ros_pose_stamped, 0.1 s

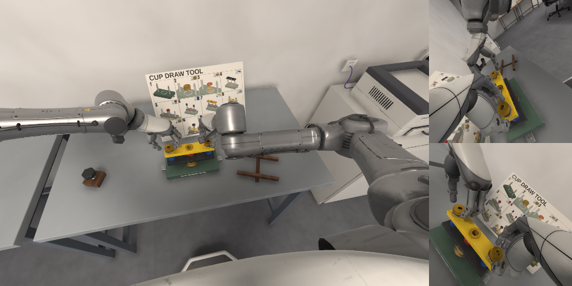R 554 -77 998, 0 0 -100, 96 29 0, 36, tips 14 24 134, 26 76 136, 7 77 135, -11 43 72. L 555 81 998, 0 0 -100, -6 100 0, 39, tips 14 -23 134, 25 -79 135, 7 -78 135, -11 -43 72. Base. Camera 129 -15 1555, 59 -12 -80, -20 -98 0
right_pose: {position: {x: 0.5537, y: -0.0768, z: 0.9982}, orientation: {x: -0.597, y: -0.802, z: -0.001, w: 0.001}}
right_gripper: {position: 0.0360}
right_thumb: {thumb_x: 0.0143, thumb_y: 0.0242, thumb_z: 0.1339}
right_index: {index_x: 0.0259, index_y: 0.0762, index_z: 0.1358}
right_middle: {middle_x: 0.0066, middle_y: 0.0767, middle_z: 0.1353}
right_ring: {ring_x: -0.0107, ring_y: 0.0435, ring_z: 0.0717}
left_pose: {position: {x: 0.5548, y: 0.0809, z: 0.9979}, orientation: {x: 0.029, y: -1.000, z: 0.000, w: 0.001}}
left_gripper: {position: 0.0388}
left_thumb: {thumb_x: 0.0141, thumb_y: -0.0232, thumb_z: 0.1342}
left_index: {index_x: 0.0251, index_y: -0.0786, index_z: 0.1354}
left_middle: {middle_x: 0.0070, middle_y: -0.0779, middle_z: 0.1348}
left_ring: {ring_x: -0.0106, ring_y: -0.0432, ring_z: 0.0716}
base: {forward: 0.0000, left: 0.0000, turn_left: 0.000}

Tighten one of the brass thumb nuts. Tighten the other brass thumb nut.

right_pose: {position: {x: 0.5557, y: -0.0860, z: 1.0220}, orientation: {x: -0.595, y: -0.804, z: -0.004, w: -0.007}}
right_gripper: {position: 0.0357}
right_thumb: {thumb_x: 0.0144, thumb_y: 0.0243, thumb_z: 0.1339}
right_index: {index_x: 0.0258, index_y: 0.0769, index_z: 0.1358}
right_middle: {middle_x: 0.0070, middle_y: 0.0772, middle_z: 0.1353}
right_ring: {ring_x: -0.0107, ring_y: 0.0437, ring_z: 0.0712}
left_pose: {position: {x: 0.5550, y: 0.0876, z: 1.0209}, orientation: {x: 0.047, y: -0.999, z: 0.002, w: -0.007}}
left_gripper: {position: 0.0559}
left_thumb: {thumb_x: 0.0130, thumb_y: -0.0146, thumb_z: 0.1343}
left_index: {index_x: 0.0252, index_y: -0.0877, index_z: 0.1349}
left_middle: {middle_x: 0.0070, middle_y: -0.0881, middle_z: 0.1348}
left_ring: {ring_x: -0.0106, ring_y: -0.0432, ring_z: 0.0717}
base: {forward: 0.0001, left: 0.0001, turn_left: 0.000}
